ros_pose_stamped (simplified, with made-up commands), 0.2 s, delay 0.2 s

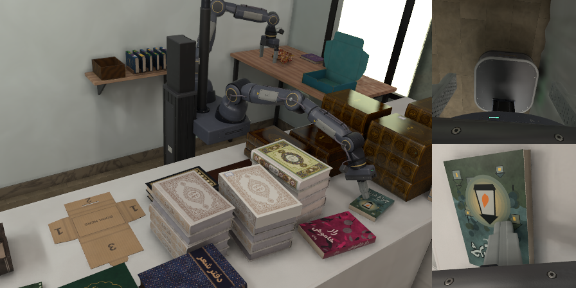R 161 -942 795, 8 -48 -88, -14 86 -48, 0. L 443 46 1035, 0 0 -100, 0 -100 0, 110. Base. Camera -1078 -1650 1717, 50 71 -49, 83 -55 5
right_pose: {position: {x: 0.1614, y: -0.9416, z: 0.7949}, orientation: {x: -0.079, y: 0.965, z: -0.248, w: 0.022}}
right_gripper: {position: 0.0000}
left_pose: {position: {x: 0.4429, y: 0.0461, z: 1.0348}, orientation: {x: -1.000, y: 0.000, z: 0.001, w: 0.001}}
left_gripper: {position: 0.1100}
base: {forward: 0.0000, left: 0.0000, turn_left: 0.000}

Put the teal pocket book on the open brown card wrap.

right_pose: {position: {x: 0.1362, y: -0.8910, z: 0.7887}, orientation: {x: -0.081, y: 0.989, z: -0.120, w: 0.009}}
right_gripper: {position: 0.0014}
left_pose: {position: {x: 0.4431, y: 0.0458, z: 1.0350}, orientation: {x: -1.000, y: 0.000, z: 0.000, w: 0.000}}
base: {forward: 0.0001, left: 0.0000, turn_left: 0.000}
